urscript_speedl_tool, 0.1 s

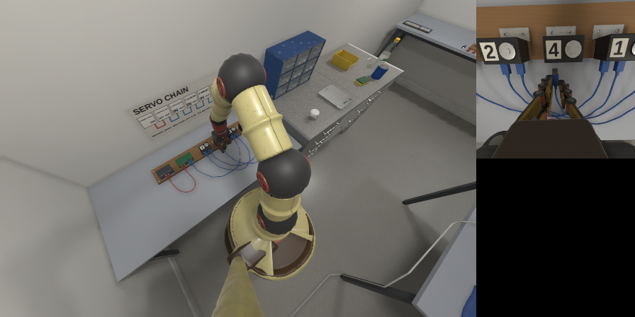R -94 861 535, 0 100 0, 79 0 61, 14. Base. Camera 1728, 0 88 47, 100 0 0

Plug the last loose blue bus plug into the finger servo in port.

speedl(in_tool([0.045, -0.002, -0.003, 0.00, 0.00, 0.00]), a=5)
rq_move(255)
set_base([0.000, 0.000, 0.00])
